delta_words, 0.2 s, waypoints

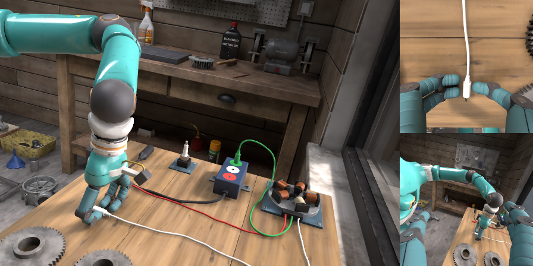R -277 138 280, 12 8 99, 96 -26 -10, 126, tips 0 -75 146, 12 74 147, -12 74 147. L -134 399 471, -7 100 3, -36 0 -93, 17, tips 0 18 129, 12 -17 130, -12 -16 130. Base. Camera 398, 5 40 92, 99 -14 0

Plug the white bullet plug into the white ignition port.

R right 1 L down 3 ccw 1 close 9t500496500i500504501m500505500 B500500500
